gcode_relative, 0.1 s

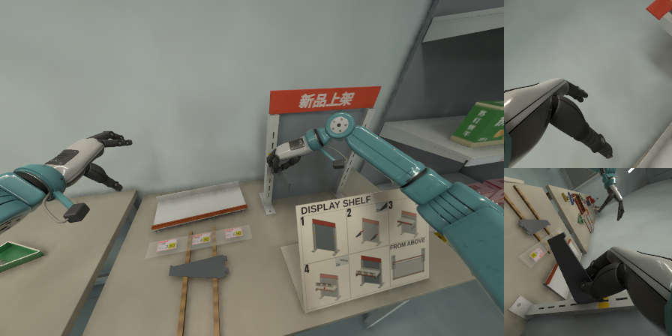R 603 -200 261, 40 15 -90, 7 98 19, 0, tips 16 41 123, 23 52 125, 4 56 124. L 582 231 353, 68 -19 -71, -68 18 -71, 96, tips 15 12 123, 21 -106 124, 4 -106 125. Base. Head -12 35. Camera 166 -18 588, 80 -17 -57, -21 -98 0

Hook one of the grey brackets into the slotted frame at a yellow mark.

T1 M100 (thumb) -0.5 -5.0 1.5
T1 M100 (index) 0.5 3.6 1.1
T1 M100 (middle) 0.0 1.6 0.5
